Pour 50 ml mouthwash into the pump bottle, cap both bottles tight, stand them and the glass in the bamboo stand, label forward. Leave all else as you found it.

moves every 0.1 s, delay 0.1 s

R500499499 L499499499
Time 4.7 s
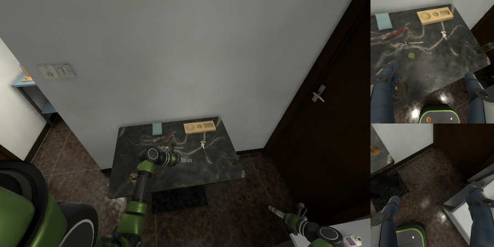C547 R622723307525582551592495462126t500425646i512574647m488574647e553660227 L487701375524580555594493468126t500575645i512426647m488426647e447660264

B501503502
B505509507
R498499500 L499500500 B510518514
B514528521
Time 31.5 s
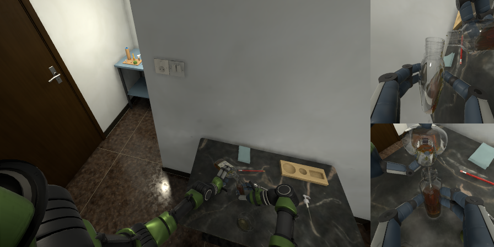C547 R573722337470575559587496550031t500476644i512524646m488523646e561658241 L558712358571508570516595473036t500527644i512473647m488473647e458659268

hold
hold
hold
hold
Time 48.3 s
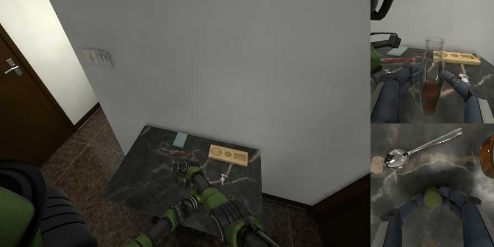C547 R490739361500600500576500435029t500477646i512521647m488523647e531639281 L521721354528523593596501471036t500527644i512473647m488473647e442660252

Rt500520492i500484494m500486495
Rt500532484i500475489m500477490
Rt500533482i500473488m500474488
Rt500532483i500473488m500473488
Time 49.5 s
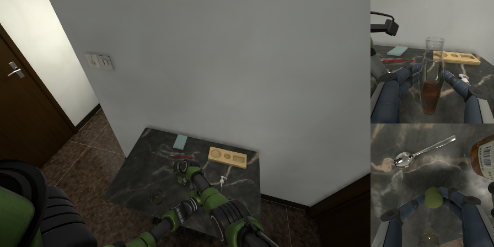C547 R490739361500600500576500435024t500480644i512520647m488522646e531639281 L521728354528523593596501471036t500527644i512473647m488473647e445660256

R500477499e500476501 Le516476519
R501479499e500479501 Le515478518
R501482499e500483501 L500501498e513482516
R501487499e500487501 Le511486513
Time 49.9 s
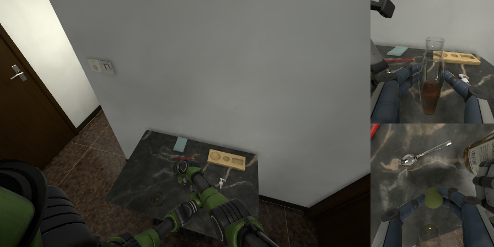C547 R490740361500600500576500435024t500480644i512520647m488522646e531640281 L521736354528523593596501471036t500527644i512473647m488473647e450661262

R500492499e500492501
Re500496501
hold
hold
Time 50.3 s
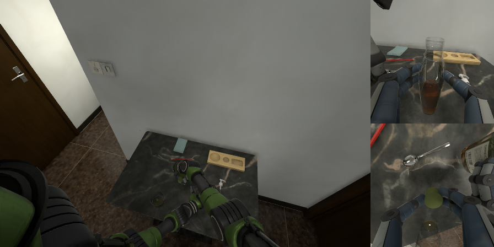C547 R490740361500600500576500435024t500480644i512520647m488522646e531639281 L521739354528523593596501472036t500527644i512473647m488473647e453660264

hold
R499498500502492498500
R498497501503483496500
R497495502506468492500
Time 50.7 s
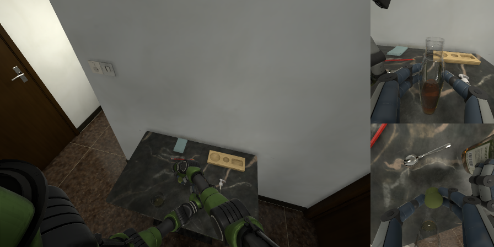C547 R490739361501600500577500436024t500480644i512520647m488522646e531639281 L521739354528523593596501471036t500527644i512473647m488473647e453660264

R497494503508455490500t500521492m500479492
R497493503511446490500
R497492504511442492500t500524490i500477491m500477491
R499492503512441494500t500528487i500475489m500475489
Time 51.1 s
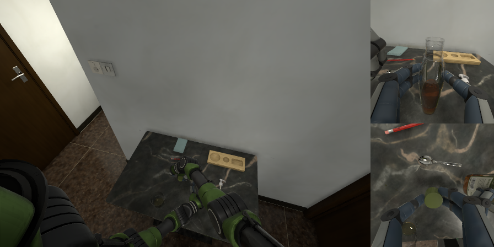C547 R489738363509599514599493487024t500479644i512519646m488522646e529636285 L521739354528523593596501472036t500527644i512473647m488473647e453660264

R500490504512441495500t500530485i500473488m500472488
R502491501512441496500
R502490501512441497500
R503489500512441497500
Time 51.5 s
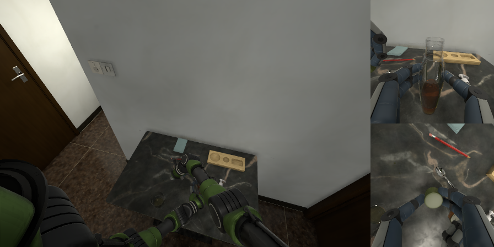C547 R489735365501595530588485546024t500480644i512519646m488522646e529633287 L521739354528523593596501472036t500527644i512473647m488473647e453660264

R504488500512441497500
R505487498512441496500
R507487497512441495500
R508486497511440494500
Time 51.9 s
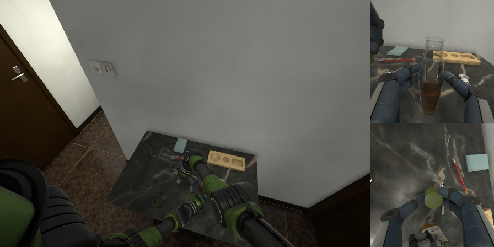C547 R490731365477590537528470591024t500480644i512519646m488522646e531631290 L521739354528523593596501472036t500527644i512473647m488473647e453660264

R510485497511440494500 L499501498
R511484497510440494500
R513485496509441493500
R515485496508441493500
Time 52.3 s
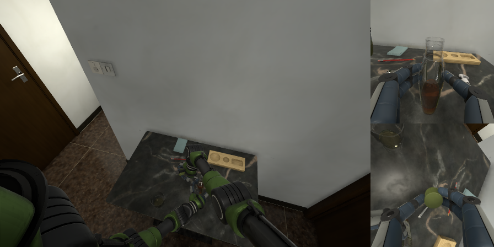C547 R493726365459588525460458581024t500480644i512519646m488522646e531630291 L521739353528523593596501471036t500527644i512473647m488473647e453660264

R517485496508441492500
R518485495509441492500
R518485495509440492500
R519485495510440493500
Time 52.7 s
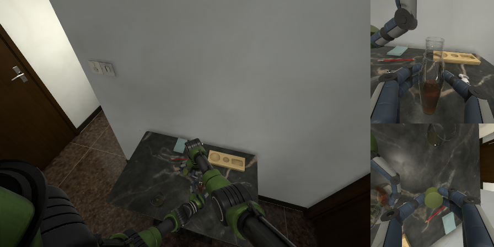C547 R497722363456590506418457538024t500480644i512519646m488522646e532631291 L521739353528523593596501471036t500527644i512473647m488473647e453660264

R520485495510441493500
R522485493511441492500
R524484492512441492500
R526482490513441491500
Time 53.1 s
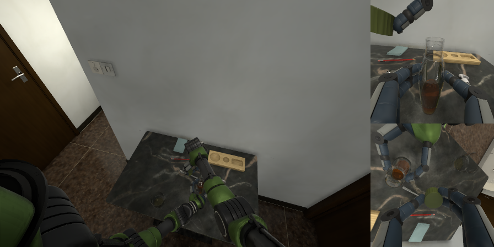C547 R505717361469594487415466461024t500480644i512519646m488522646e534639283 L521739353528523593596501471036t500527644i512473647m488473647e453660264

R528482488513442491500
R528481487514442490500
R527482487514445490500
R523485489512455492500
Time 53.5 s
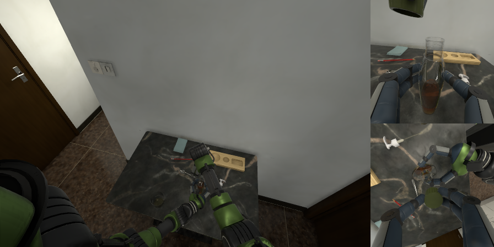C547 R514711358487598486452481414024t500480644i512519646m488522646e539649268 L521739354528523593596501471036t500527644i512473647m488473647e453660264

R517489492509467494500
R509494496506481497500
hold
hold
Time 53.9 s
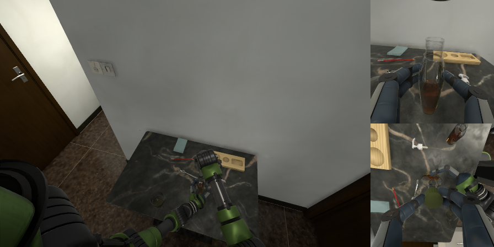C547 R521707356500600496495496400024t500480644i512519646m488522646e543654258 L521739354528523593596501471036t500527644i512473647m488473647e453660265

R500500499
hold
hold
hold
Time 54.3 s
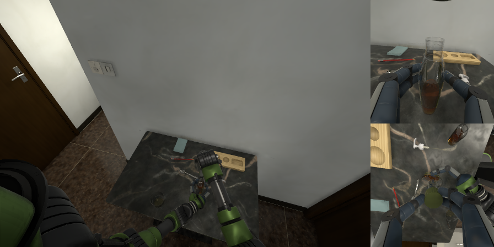C547 R521707356500600496495496400024t500480644i512519646m488522646e543654257 L521739354528523593596501471036t500527644i512473647m488473647e453660264

hold
R501500498
hold
hold
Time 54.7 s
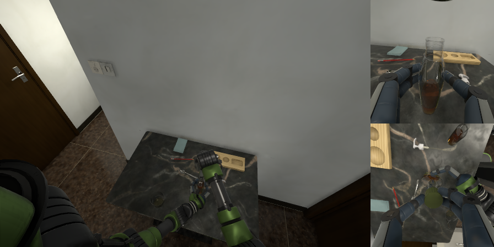C547 R521707356500600496495496400024t500480644i512519646m488522646e543654257 L521739354528523593596501471036t500527644i512473647m488473647e453660264

R500499499t500529486i500473487m500472487
hold
hold
R500504499500497500500
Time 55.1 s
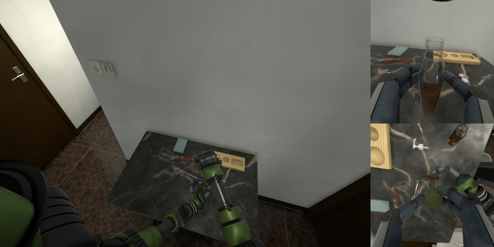C547 R521707355500600496495496400024t500479644i512519646m488521646e544654257 L521739354528523593596501471036t500527644i512473647m488473647e453660264

R500510499500494500500
R501519499500491499500
R501525499500490499500
R500525499500492500500
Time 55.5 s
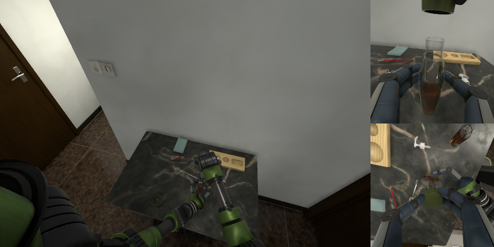C547 R521710355500600496501496400024t500479644i512519646m488521646e544654257 L521739354528523593596501471036t500527644i512473647m488473647e453660264

R500521499
R500517499
R500514499
R500511499
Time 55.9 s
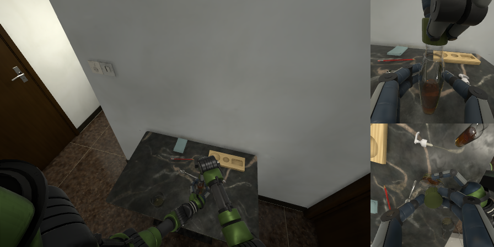C547 R521719355501600496508495400024t500479644i512519646m488521646e544654257 L521739354528523593596501471036t500527644i512473647m488473647e453660264

R500508499
hold
hold
hold
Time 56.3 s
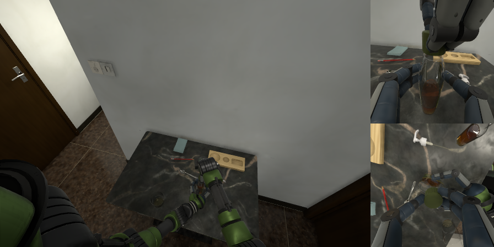C547 R521722355501600496508496400024t500479644i512519646m488521646e544654257 L521739354528523593596501471036t500527644i512473647m488473647e453660264

R501500499500515500500
R501500499500530500500
R501500498500544500500
R501500498500550500500
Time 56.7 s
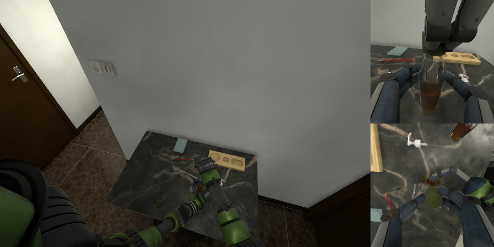C547 R521722355499600495487495401024t500479644i512519646m488521646e543654258 L521739354528523593596501471036t500527644i512473647m488473647e453660265

R501500499500553500500
R500500499500554500500
R500500499500554500500
R500500498500554500500
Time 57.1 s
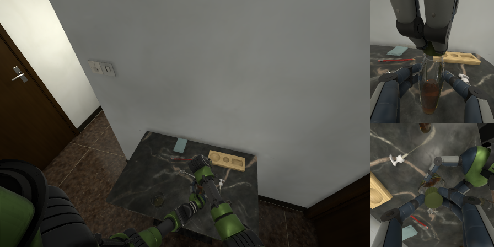C547 R522722355496600497431495428024t500479644i512519646m488521646e540652262 L521739354528523593596501471036t500527644i512473647m488473647e453660265

R500500498500554500500
R500500498500554500500
R500500498499554500500
R500500499499554500500
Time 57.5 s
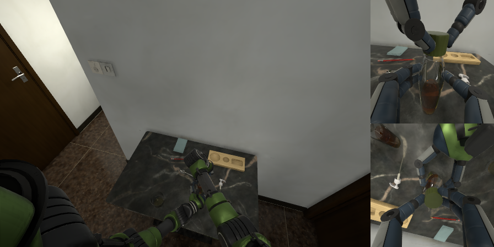C547 R521722354495600500401495484024t500479644i512519646m488521646e536647271 L521739354528523593596501471036t500527644i512473647m488473647e453660265

R499500499499554500500
R499500499500554500500
R499500498500554501500
R499500499500554501500
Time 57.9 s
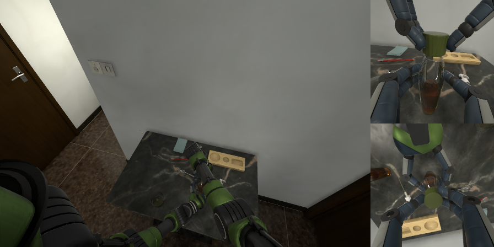C547 R521722354496600502408495540024t500479644i512519646m488521646e533639282 L521739354528523593596501471036t500527644i512473647m488473647e453660264

R499500499500554501500
R499500499500554501500
R499500499500554502500
R499500500500554502500
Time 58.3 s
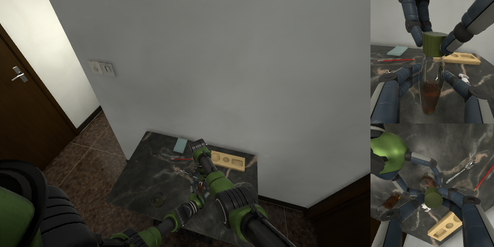C547 R521722354499600505458495591024t500480644i512519646m488521646e534633289 L521739353528523593596501471036t500527644i512473647m488473647e453660264

R500500500500555502500
R499500500500555501500
R500500500501555501500
R499500500501554501500
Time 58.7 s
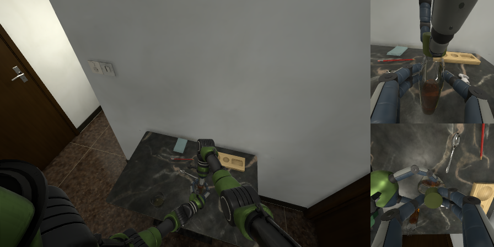C547 R520722354501600505514495599024t500479644i512519646m488521646e539633290 L521739353528523593596501471036t500527644i512473647m488473647e453660264

R500500500501554501500
R500500501501554501500
R500500501501555501500
R500500501502555501500
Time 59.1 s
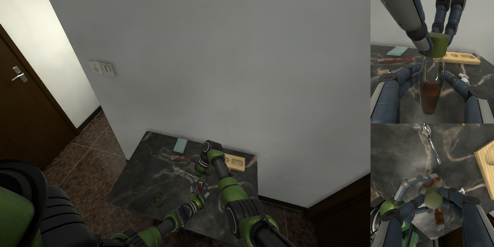C547 R520722354505600503576495565024t500479644i512519646m488521646e543640283 L521739353528523593596501471036t500527644i512473647m488473647e453660264

R500500501502555501500
R500500501502555501500
R501500501502555501500
R501500501502555501500
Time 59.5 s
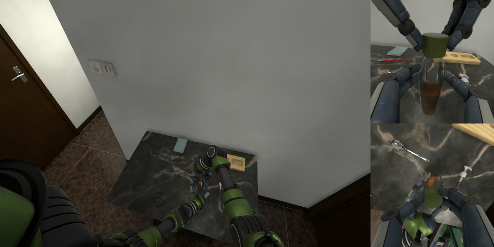C547 R520722355506600500600494505024t500479644i512519646m488521646e546647273 L521739353528523593596501471036t500527644i512473647m488473647e453660264

R501500501502554501500
R501500500502554500500
R501500500502554500500t500529487m500471486
R501500500502553500500
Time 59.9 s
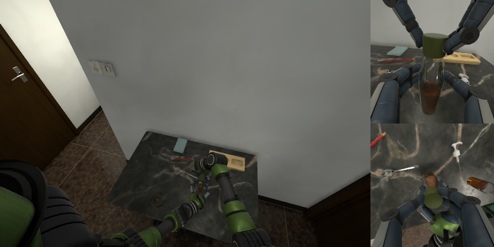C547 R521723355504600496582494443024t500479644i512519646m488521646e546652264 L521739353528523593596501471036t500527644i512473647m488473647e453660264

R501500500502547500500
R501500501502539500500
R500499501502525500500
R500499500
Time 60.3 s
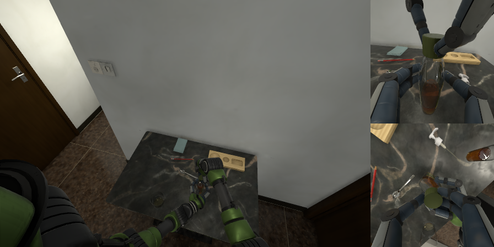C547 R521723355502600495541495409024t500479644i512518646m488521646e545654258 L521739354528523593596501471036t500527644i512473647m488473647e453660264

hold
hold
hold
R500499500500501500500t500523491i500480492m500478491
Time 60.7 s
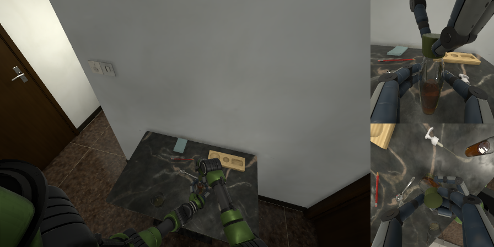C547 R521723355502600496536496407024t500479644i512518646m488521646e545654257 L521739354528523593596501471036t500527644i512473647m488473647e453660264

Rt500508498i500493498m500492498
Rt500499500i500501500m500501500
R500500499499497500500t500498500i500502500m500502500
R500500499499482499500t500497500i500503500m500502500
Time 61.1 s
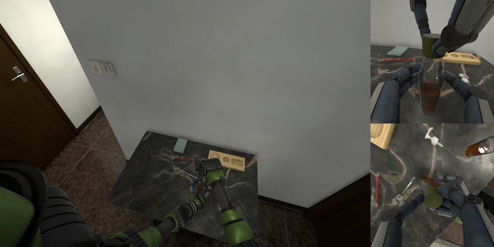C547 R521722356502600496535496406028t500477645i512520646m488523646e545654257 L521739354528523593596501471036t500527644i512473647m488473647e453660265

R500500498500463499500t500496500i500503500m500503500
R499500498500447500500t500491500i500510500m500508500
R499499498500439501500t500491500m500506500
R499499499500436501500t500495500i500506500
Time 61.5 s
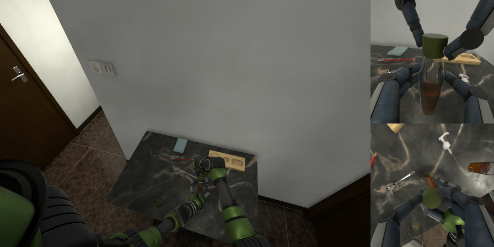C547 R521723355505600496572494431040t500470645i512527647m488528646e546654260 L521739354528523593596501471036t500527644i512473647m488473647e453660264

R499499499500435501500
R499499499500435501500
R499498499500435501500
R500499499500435500500
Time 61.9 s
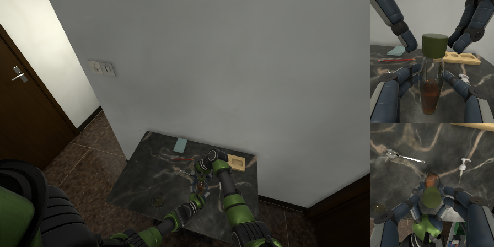C547 R521723355506600501600494501046t500467645i512530646m488530646e546649269 L521739354528523593596501472036t500527644i512473647m488473647e453660264

R500499499499435500500
R500499498499435500500
R500498498499436500500
R500498498499442500500
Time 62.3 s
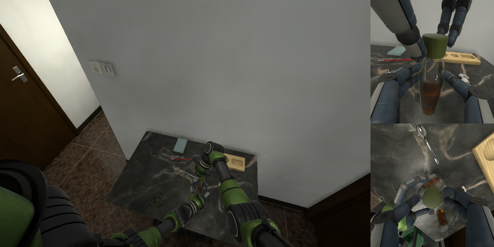C547 R521723355503600505570494571046t500467645i512530646m488530646e544641281 L521739354528523593596501472036t500527644i512473647m488473647e453660264

R500498498499450499500
R501498498499467499500
hold
hold
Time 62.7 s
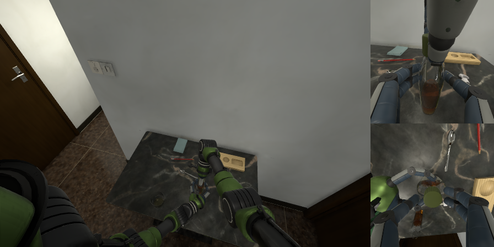C547 R521723354501600505523495597046t500467645i512530646m488530646e540634289 L521739353528523593596501472036t500527644i512473647m488473647e453660264

hold
hold
R500500499500500500500t500503500i500496500m500496500
Rt500504500i500495500
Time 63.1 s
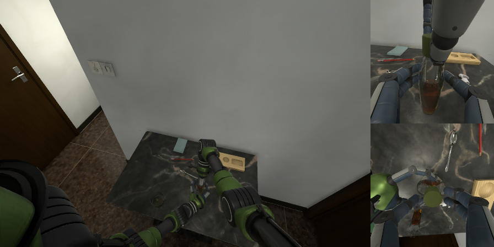C547 R521723354501600505521495598046t500467645i512530646m488530646e539634290 L521739353528523593596501471036t500527644i512473647m488473647e453660264

R500499499500499500500i500495500m500496500
Rt500504500i500495500m500496500
Rt500504500i500495500m500496500
Rt500504500i500495500m500496500
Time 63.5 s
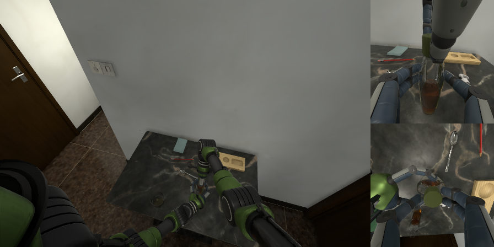C547 R521723354501600505520495598036t500472645i512524646m488525646e539633290 L521739353528523593596501471036t500527644i512473647m488473647e453660264

Rt500504500i500495500m500496500
R500500499500503500500t500504500i500499500m500496500
R500500499500515500500t500504501i500501500m500496501
R500500499501529500500t500498501m500499501
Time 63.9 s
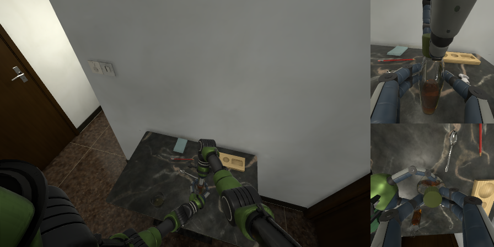C547 R521723354501600505521495598029t500476645i512522647m488521646e539633290 L521739353528523593596501472036t500527644i512473647m488473647e453660264

R500500499501541500500t500511496i500489497m500491497
R500500499500548501500t500524489i500479493m500482492
R500500499500551501500t500529486i500477491m500478490
R500499500500552501500t500522490i500482493m500483493
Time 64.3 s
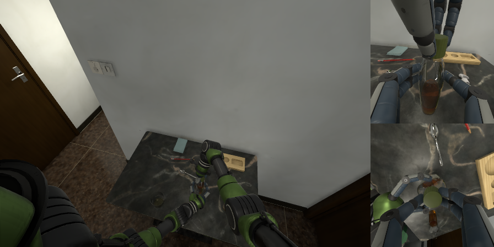C547 R521723354504600504565495576025t500478645i512520646m488519646e542638285 L521739354528523593596501471036t500527644i512473647m488473647e453660264

R499499499501552501500
R499499499501552501500 L499501498
R500499499501552501500
R500499500500552501500
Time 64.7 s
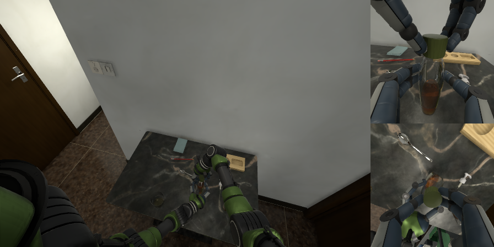C547 R520723354505600502597495523025t500478644i512520646m488519646e545646275 L521739354528523593596501471036t500527644i512473647m488473647e453660264

R500499500500550501500
R500499500500549500500
R500499499501544500500
R500499499501540500500t500523490i500481493m500482493
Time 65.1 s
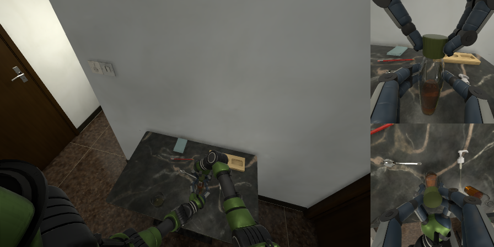C547 R520723355505600498595495471025t500478644i512520646m488519646e546651266 L521739354528523593596501471036t500527644i512473647m488473647e453660264

R500498500501535501500t500527488i500478492m500480492
R500498500501530501500t500530486i500476490m500477490
R501498500501520500500t500531484i500475489m500476489 Lt500469487m500530489
Ri500476490m500475489
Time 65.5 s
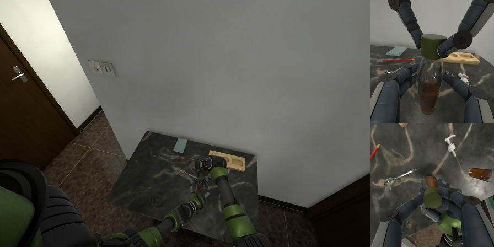C547 R521723355504600497572495431024t500478644i512518646m488520646e546653261 L521739353529523593595501470036t500525643i512472647m488472647e453660264

Ri500477490 Li500531488m500531488
hold
hold
hold
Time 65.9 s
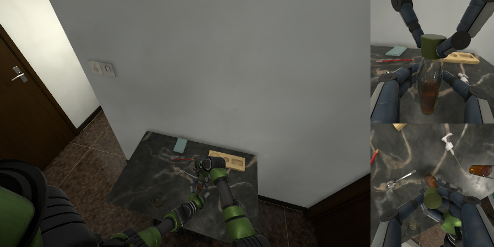C547 R521723355504600497569495428024t500478644i512518646m488520646e546653260 L521739353529523593595501470036t500525643i512472647m488472647e453660264

hold
hold
R500497499
hold
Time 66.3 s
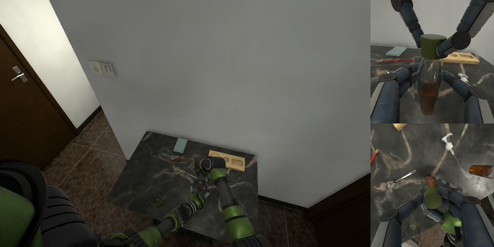C547 R521723355504600497569495428024t500478644i512518646m488520646e546653260 L521739353529523593595501470036t500525643i512472647m488472647e453660264

hold
R500498499500503500500t500523490i500483493m500480492 Lt500477492i500524492m500524492
Rt500508497i500494498m500493498 L498501499499499499500t500492498i500508498m500508498
Rt500499500i500501500m500501500 Lt500501500i500499500m500499500
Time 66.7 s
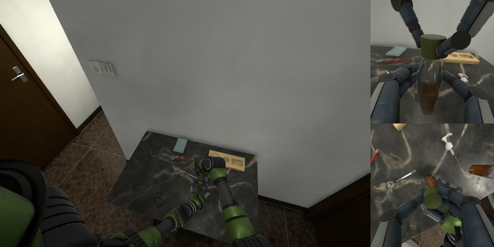C547 R521723355504600497569495428024t500478644i512518646m488520646e546654260 L521739353529523593595501470037t500525643i512471647m488471647e452660264

Rt500498500i500502500m500502500 Lt500502500i500498500m500498500
Rt500498500i500503500m500503500 L499501499500499500500t500503500i500497500m500497500
Rt500497500i500504500m500503500 Lt500503500i500496500m500496500
Rt500487501i500516500m500513500 Lt500514501i500489499m500489499
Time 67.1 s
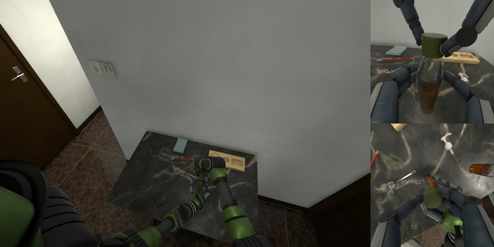C547 R521723355504600497568495427030t500475644i512521646m488523647e546654260 L521739353529523593595500470042t500528643i512469648m488469647e453660264

R500498499t500479501i500523500m500520500 Lt500515501i500489499m500489499
R500492499t500481501i500521500m500520500 L500499499500499500500t500511501
R502484498501498501500t500489500i500513500 L500499498t500505501
R509474492508492502500 L498497494
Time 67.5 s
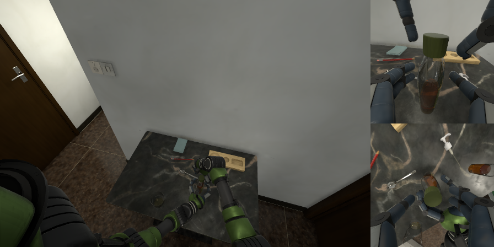C547 R521721355504600497568495426071t500455646i512543646m488542647e546654259 L521739353528523593596500471068t500543645i512458647m488458647e453660264

R518467483516484502500 L497495487
R530472471526475502500 L494491476499500500500
R539480461532468501500 L492487466497501499500
R543489458534467499500 L496485460491503498500
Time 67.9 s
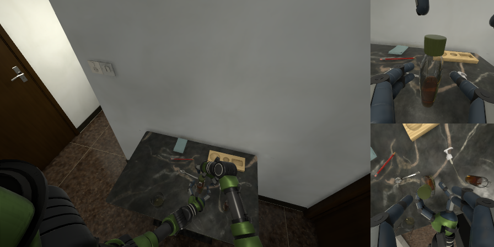C547 R527712349500598518581510443076t500453645i512546646m488546647e550658246 L519738348528524593596500471070t500544645i512457647m488457647e449660260

R540493459533471498500 L502485459484506497500
R537496462532474497500 L507485461478507496500
R535498465530477497500 L513485468476508496500
R533499466530480496500 L521485479476507496500
